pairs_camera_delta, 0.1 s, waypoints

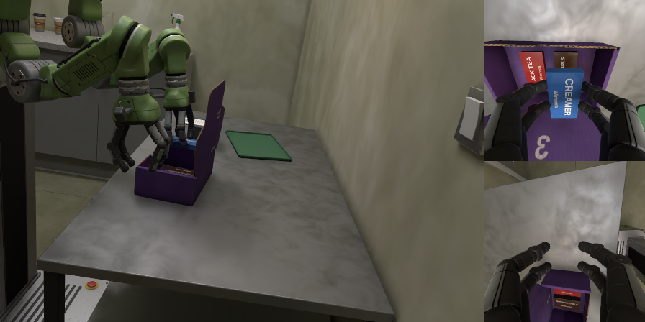R -213 5 914, 2 95 31, -99 -2 12, 43, tips 19 -29 147, 18 30 146, -18 30 147, -18 -30 147. L -172 -63 1214, 4 95 31, 14 -31 94, 47, tips 18 31 146, 18 -31 146, -18 -31 146, -18 31 146. Base. Camera 496, 15 -93 -34

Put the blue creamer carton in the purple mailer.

R: position x=+0 y=+0 z=+0 grip=+1 thumb thumb_x=+0 thumb_y=+0 thumb_z=+0 index index_x=+0 index_y=+0 index_z=+0 middle middle_x=+0 middle_y=-1 middle_z=-1 ring ring_x=+0 ring_y=+0 ring_z=-1 | L: position x=-8 y=+58 z=+21 grip=-15 thumb thumb_x=+0 thumb_y=-9 thumb_z=-2 index index_x=+0 index_y=+14 index_z=-3 middle middle_x=+0 middle_y=+13 middle_z=-3 ring ring_x=+0 ring_y=-13 ring_z=-3 | base forward=-1 left=-1 turn_left=+0.0
